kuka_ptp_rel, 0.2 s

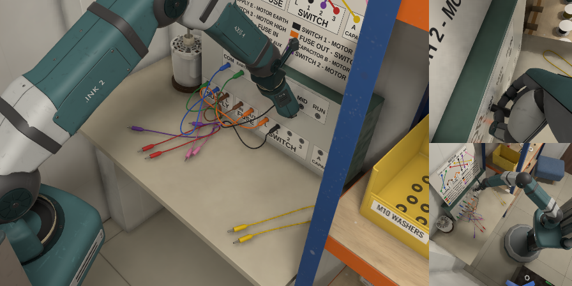R joints 29 54 84 16 112, 678 -311 979, 76 22 -61, -36 -64 -68, 1, tips 16 35 106, 18 58 109, 7 46 63. Torso joints 759. Base. Camera -258 -393 1717, 69 19 -70, 27 -96 1

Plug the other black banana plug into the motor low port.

PTP_REL {A1 0.02, A2 -0.12, A3 0.18, A4 -0.09, A5 -0.01}
GRIP(8.5)
SET_thumb({thumb_x -0.1, thumb_y -4.0, thumb_z 0.0})
SET_index({index_x -0.5, index_y 4.9, index_z -0.5})
SET_middle({middle_x 0.0, middle_y -0.5, middle_z 2.5})
